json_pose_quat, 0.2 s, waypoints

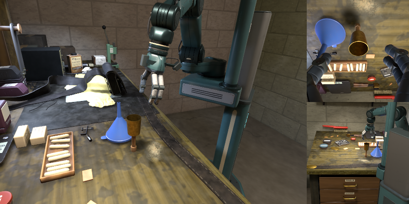R 124 510 201, 11 18 -98, -84 54 1, 76, tips 0 -46 123, 10 44 123, -10 44 124. Camera -163 968 414, 46 -79 -40, -85 -52 4
{"arm": {"position": [0.124, 0.510, 0.201], "rotation": [0.090, -0.475, 0.874, 0.052], "gripper": 0.076, "thumb": [0.000, -0.046, 0.123], "index": [0.010, 0.044, 0.123], "middle": [-0.010, 0.044, 0.124]}}

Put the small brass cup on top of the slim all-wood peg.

{"done": true}
